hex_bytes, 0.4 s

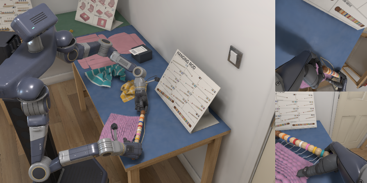R -35 1168 977, 9 81 58, 99 -4 -9, 32, tips 60 -13 115, 23 33 93, 5 34 73, -8 34 63, -16 24 69. L 2 1104 1175, -12 11 -99, -21 -98 -8, 0, tips 17 -39 102, 20 -50 103, 7 -45 62, -10 -43 56, -22 -42 51. Base. Camera 1953, -1 63 78, 100 2 0

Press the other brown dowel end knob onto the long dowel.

800800800800800800AB38008008008008008008008008008008008008008008008017FE763800800800FDF7DB94C8907BF69E8917FA80084A80281C84F808821841800800800
